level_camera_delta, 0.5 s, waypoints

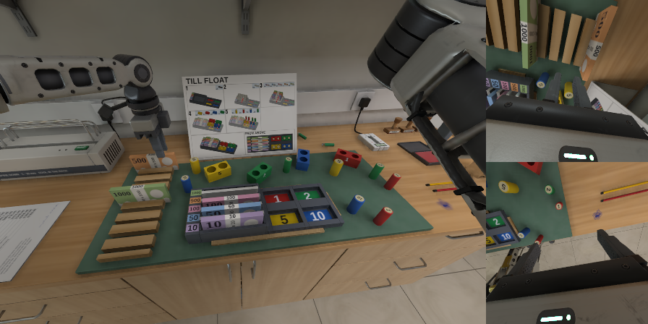R 477 214 323, 0 100 0, 99 0 13, 110. L -237 303 411, 0 100 -1, -12 1 99, 23. Base. Camera 435, 0 65 76, 100 0 0

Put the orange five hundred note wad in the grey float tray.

R500500500 L441523540500500501500 B500500500
